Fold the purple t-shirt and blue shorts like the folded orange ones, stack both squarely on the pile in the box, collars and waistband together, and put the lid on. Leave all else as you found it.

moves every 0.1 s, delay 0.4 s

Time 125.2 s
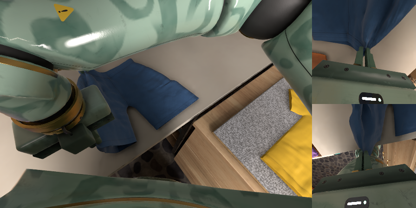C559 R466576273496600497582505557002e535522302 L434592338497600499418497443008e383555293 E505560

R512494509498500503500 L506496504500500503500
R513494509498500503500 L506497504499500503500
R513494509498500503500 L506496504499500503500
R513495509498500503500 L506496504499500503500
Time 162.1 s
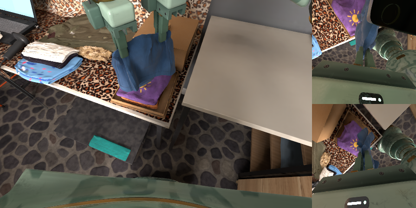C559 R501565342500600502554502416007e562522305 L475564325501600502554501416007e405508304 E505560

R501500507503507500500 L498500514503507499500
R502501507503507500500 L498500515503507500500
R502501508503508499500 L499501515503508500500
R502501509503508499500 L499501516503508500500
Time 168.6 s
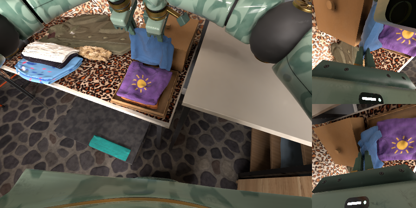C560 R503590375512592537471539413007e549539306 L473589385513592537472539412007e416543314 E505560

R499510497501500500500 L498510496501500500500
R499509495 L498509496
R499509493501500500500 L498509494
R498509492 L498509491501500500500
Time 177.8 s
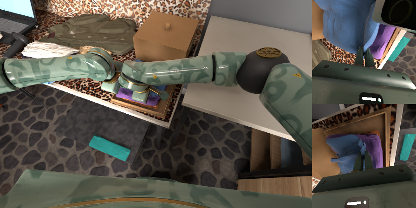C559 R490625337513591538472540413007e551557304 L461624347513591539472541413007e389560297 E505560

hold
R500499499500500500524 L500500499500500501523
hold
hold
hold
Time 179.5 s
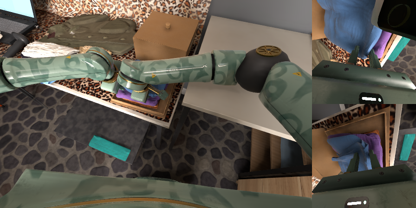C559 R490625337513591538471541413031e551556304 L461624346512591539472541413030e390560297 E505560

R499481492495499502500 L498485493496500501500
R501481493495499502500 L497484494496500501500
R503480494495497501500 L498484495496500502500
R505480495495496500500 L499483497495499502500
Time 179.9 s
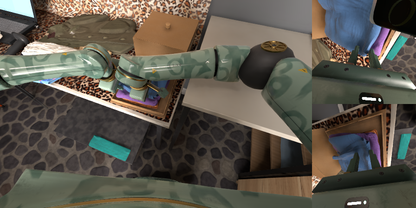C559 R489619334511593534471536411031e553553305 L460620344512593536471538412030e388557297 E505560

R507479495495495501500 L499482498495498501500
R509479494495494501500 L498481500494497501500
R512479493495494500500 L496481501494497502500
R514479493495494500500 L495481502494497502500
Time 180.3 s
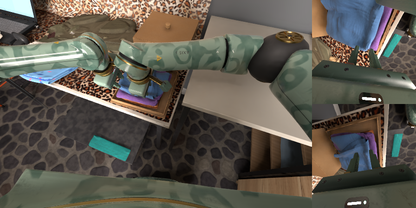C559 R489611331508596528473529408031e556548305 L459613342510595530471532410030e388552298 E505560

R516479493495494501500 L495481502495497501500
R519480493494494501500 L494480504495497501500
R521481493494495500500 L493481505494497501500
R522482493495495500500 L493482506494497502500
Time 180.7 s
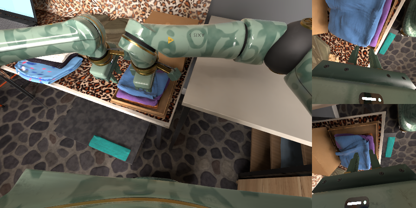C559 R494602329505598521481522404031e563543306 L458605342507597522474523406030e389547300 E505560

R524483493495495500500 L493482507495497502500
R525484494495495501500 L492483508495497501500
R526486495496495501500 L492484509495497501500
R526487496496495500500 L492485510496497501500
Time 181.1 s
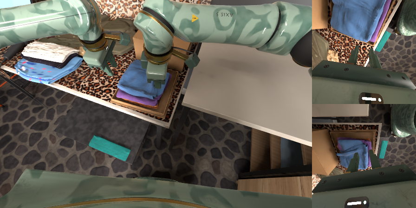C559 R502593326503599513489514402031e573538305 L455597344505599514478515404030e390541302 E505560

R525489496496495500500 L493486510496498501500
R524490497496496500500 L494488510496498501500
R524491498496497500500 L494489510497498501500
R522493499497497500500 L495490509497498501500
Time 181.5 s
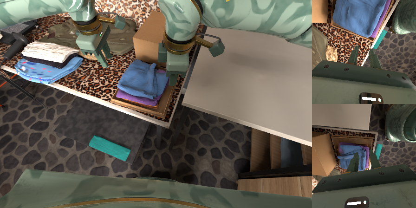C559 R513587324500600507496507400031e584534301 L452590348502600507482507402030e392537303 E505560

R513496499 L497493505
R504498499
hold
hold
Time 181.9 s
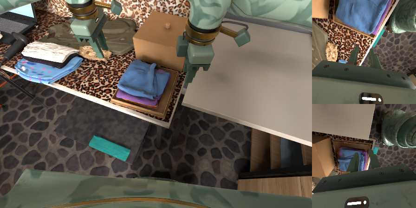C559 R523583323500600501502501400031e592532297 L449585352501600501485501401030e395534305 E505560

hold
hold
B501500499
B502499497
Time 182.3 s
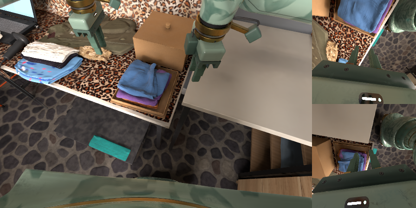C559 R525582323500600501503501400031e593531297 L448584353501600500486500401030e395533305 E505560

B505498494
B508497490
B511496486
B513495483
B515495481
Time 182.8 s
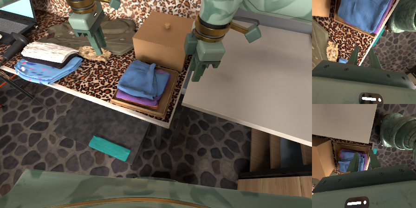C559 R525582323500600501503501400031e593531297 L448584353501600500486500401030e396533306 E505560

B517494478
B518493476
B520492474
B521491472
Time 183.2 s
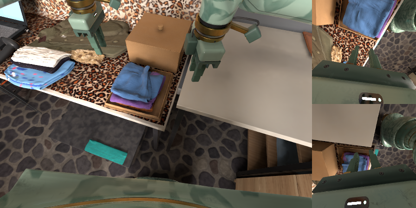C559 R525582323500600501503501400031e594531297 L448584353501600500486500401030e396533307 E505560

B522491471
B522491471
B523492470
B523492470
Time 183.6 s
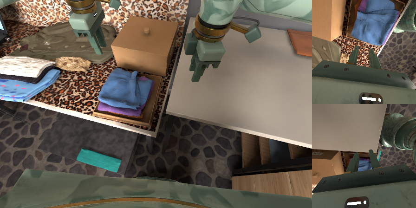C559 R525582323500600501503501400031e594531297 L448584353501600500486500401030e397533307 E505560

B522491471
B521491472
B520492474
B519493476
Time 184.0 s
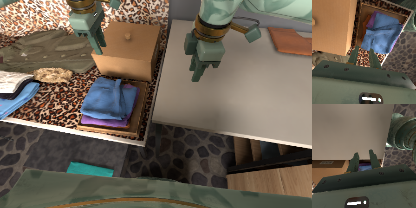C559 R525582323500600501503501400031e594531297 L448584353501600500486500401030e397533307 E505560

B517494478
B515494480
B513495483
B511496486
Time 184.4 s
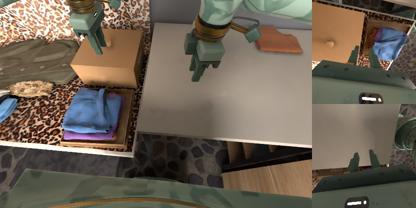C559 R525582323500600501503501400031e594531297 L448584353501600500486500401030e396533307 E505560

B508497489
B505498493
B503499496
hold
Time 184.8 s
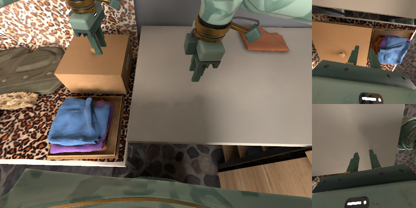C559 R525582323500600501503501400031e593531297 L448584353500600500486500401030e396533306 E505560

hold
hold
hold
L496501503500499500503
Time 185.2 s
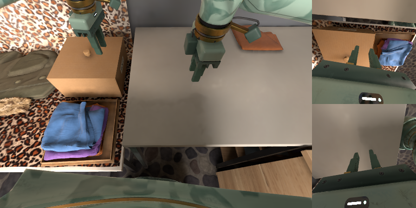C559 R525582323500600501503501400031e593531297 L448584353501600500486500401030e395533305 E505560

L492503506500499500505
L489505508500498500500
L488505509500498500500
L486505510500498500500
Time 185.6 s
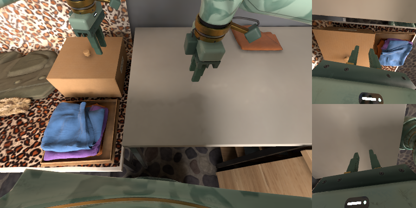C559 R525582323500600501503501400031e593531297 L448585354501600500486500401033e395533305 E505560

L485506511500498500506
L485507512501497500500
L485507512501497500503
L484507513500498500500
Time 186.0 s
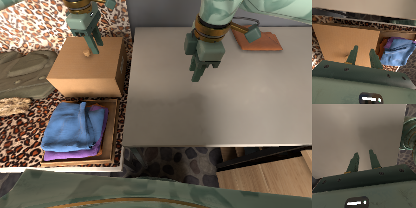C559 R525582323500600501503501400031e593531297 L442587358501600500489500401035e395535305 E505560

L483506513500498501504
L484506513500497501500
L484507512501497500500
L485507512501497500500
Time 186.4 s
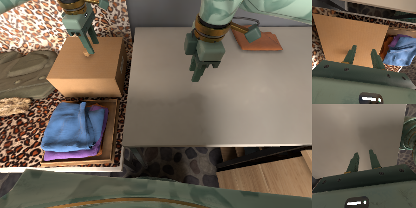C559 R525582323500600501503501400031e593531297 L436590363501600500493500400044e395537305 E505560

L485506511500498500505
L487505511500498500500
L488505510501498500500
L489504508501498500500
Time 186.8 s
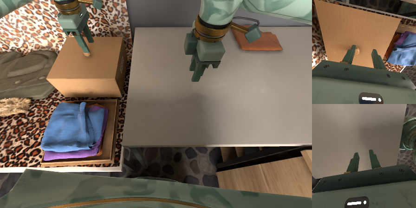C559 R525582323500600501503501400031e593531297 L429593369500600500497500400048e396539305 E505560

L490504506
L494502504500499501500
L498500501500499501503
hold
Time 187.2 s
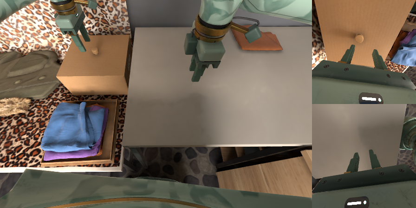C559 R525582323500600501503501400031e593531297 L423596373501600500500500400053e398541306 E505560

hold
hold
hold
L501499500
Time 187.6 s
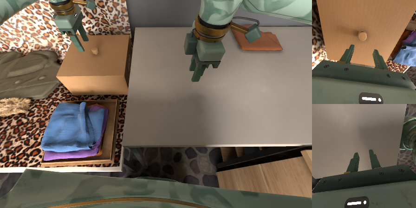C559 R525582323500600501503501400031e593531297 L422597374500600500501500400056e398541307 E505560

L503500501
L504501501
L505501501
L505501502
L505501502
L505502502
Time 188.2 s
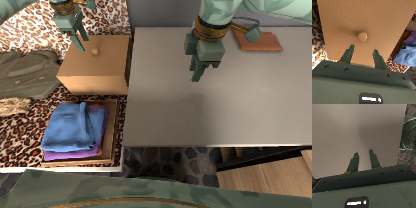C559 R525582323500600501503501400031e593531297 L422597375500600500501500400056e399541307 E505560

L505502501
L505502501
L505502501
L504503501
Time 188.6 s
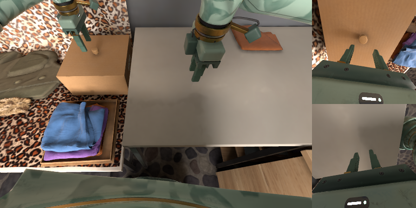C559 R525582323500600501503501400031e593531297 L424597376500600500501500400056e401542308 E505560

L504503501
L504503501
L503504501501500500500
L502505500
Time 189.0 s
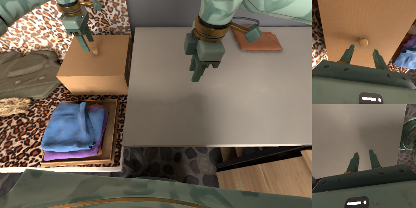C559 R525582323500600501503501400031e593531297 L427599377500600500501500400056e403542309 E505560

L502504500
L502504500
L502505500
L501505500
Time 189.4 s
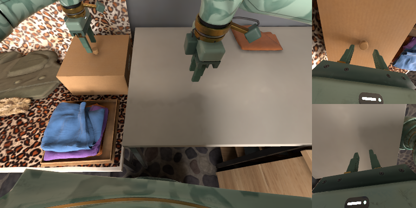C559 R525582323500600501503501400031e593531297 L428601377500600500501500400056e404544309 E505560

L501505500
L501505500
L501505499
L500505499
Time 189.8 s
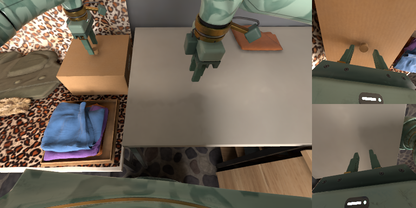C559 R525582323500600501503501400031e593531297 L429603377500600500501500400056e405545310 E505560

L500505499
L500503500
L500501500
hold
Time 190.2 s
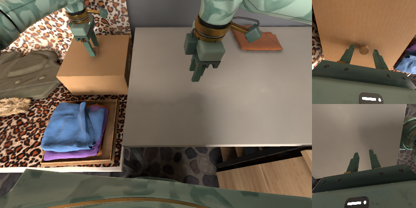C559 R525582323500600501503501400031e593531297 L429606377500600500501500400056e405546310 E505560

hold
L500500499500500500491
L500501499
L500501500500500500491
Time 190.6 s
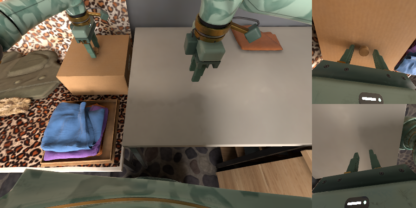C559 R525582323500600501503501400031e593531297 L429607378500600500501500400056e405547310 E505560

L500500500500500500491
L500500499500500500491
L500499499500500500491
L500499499500500500491
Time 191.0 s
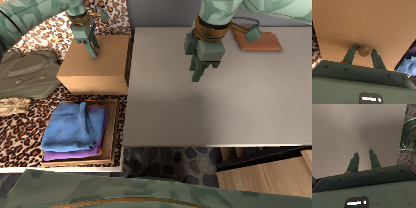C559 R525582323500600501503501400031e593531297 L429607378500600500501500400043e406547310 E505560

L500499500500500500491
hold
hold
L500499499500500500491
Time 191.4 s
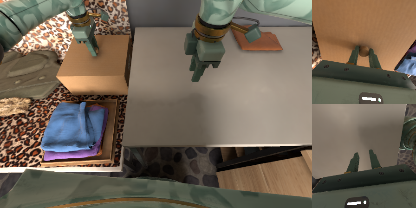C559 R525582323500600501503501400031e593531297 L429607377500600500501500400028e406547310 E505560

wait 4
L500494500
L499489500
L499486499
L499484499
L499482499
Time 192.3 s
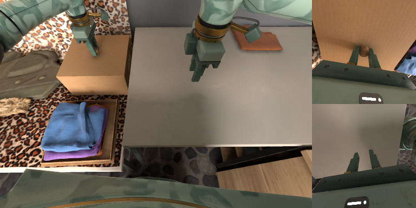C560 R525582323500600501503501400031e593531297 L429607377500600500501500400027e406546310 E505560

L498481499
L499480499
L499480499
L499480499
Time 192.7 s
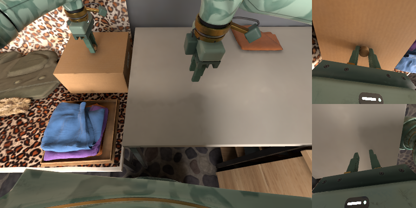C560 R525582323500600501503501400031e593531297 L429602378500600500501500400027e405544310 E505560

L498479499
L498479498e497487498
L498479497e496487497
L499480496e497489498
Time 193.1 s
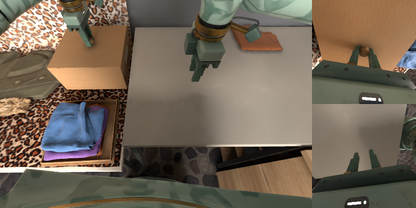C560 R525582323500600501503501400031e593531297 L428594377500600500501500400027e404540310 E505560

L499481495
L498481495
L498482494
L499483495
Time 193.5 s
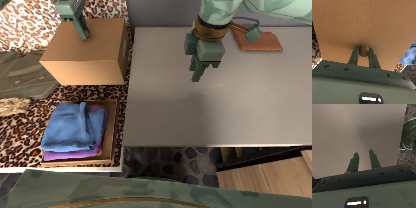C560 R525582323500600501503501400031e593531297 L427585377500600500501500400027e403535309 E505560

L499484495
L499486495
L499488495
L499493497
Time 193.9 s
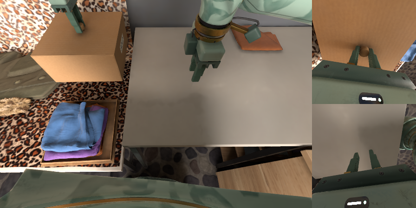C560 R525582323500600501503501400031e593531297 L427578375500600500501500400027e401531308 E505560

hold
hold
hold
L500498496500501500500
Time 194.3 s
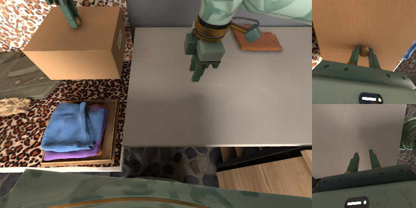C559 R525582323500600501503501400031e593531297 L426573373500600500501500400027e400529307 E505560

L500498493500503500500
L500499492500504500500
L500499492500504500500
L500499491500504500500
L499499489500505500500
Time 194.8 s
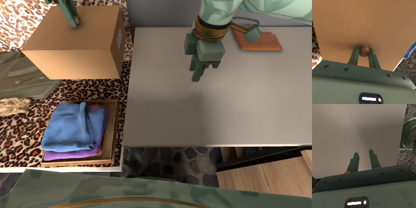C560 R525582323500600501503501400031e593531297 L426573372500600500500500400027e398529306 E505560

L499499488500506500500
L499498488499506500500
L500498488499507499500
L500499487500508499500
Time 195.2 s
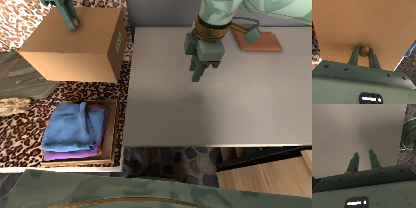C560 R525582323500600501503501400031e593531297 L426573369500600500493500400027e395529304 E505560

L499499486500510500500
L499499486500511500500
L499499485500511500500
L499499484500512500500
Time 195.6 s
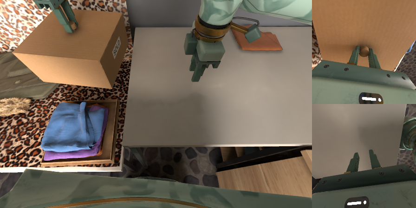C560 R525582323500600501503501400031e593531297 L426572364500600500483500401027e391530301 E505560

L499499483500513500500
L499499483500514500500
L499499483499515500500
L499499483499515500500
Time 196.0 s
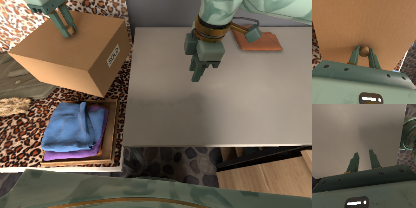C560 R525582323500600501503501400031e593531297 L425572358500600500467500406027e386531298 E505560

L499499482500516500500
L500499482500517500500
L499499481500517500500
L499499481500517500500
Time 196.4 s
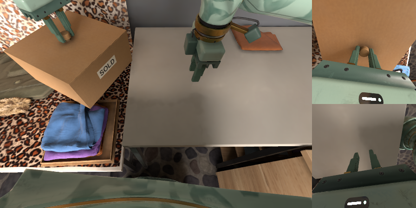C559 R525582323500600501503501400031e593531297 L425572351500600500447500415027e382532294 E505560

L499499481500517500500
L499499481500517500500
L499499481499516499500
L499499482499516499500
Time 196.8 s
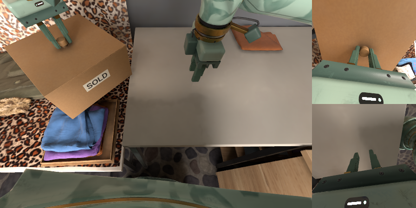C560 R525582323500600501503501400031e593531297 L424573343500600500427500431027e378534290 E505560

L499499482500516500500
L499499481500515500500
L499499481500514500500
L499499482500513500500
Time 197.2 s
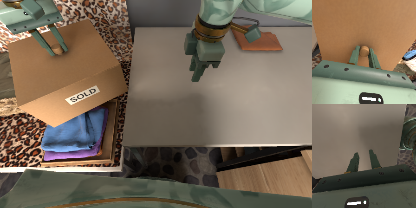C559 R525582323500600501503501400031e593531297 L424573335500600500412500452027e374535286 E505560

L499499482500512500500
L500499482500511500500
L499499483500510500500
L499500483499509500500
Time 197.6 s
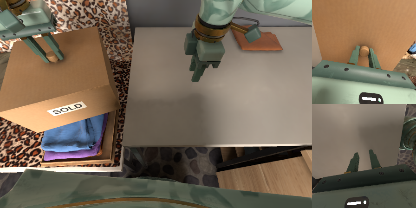C559 R525582323500600501503501400031e593531297 L424573327500600500404500473027e371536281 E505560

L499501484499507500500
L500503485500505500500
L499504485
L499504485
